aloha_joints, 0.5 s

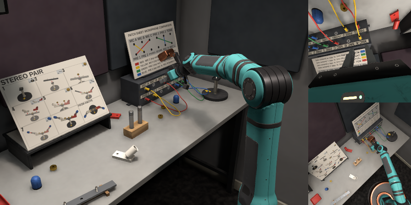R joints 80 2 104 47 35 -62, 284 -729 192, 53 -60 -60, 75 66 0, 32. Base. Camera 497 720 790, -10 -89 -45, -99 11 0
[1.397, 0.028, 1.818, 0.823, 0.608, -1.079, 0.29, 0.000, 0.000, 0.000]

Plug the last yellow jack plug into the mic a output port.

[1.487, -0.101, 1.876, 0.854, 0.719, -1.127, 0.29, 0.000, 0.000, 0.000]
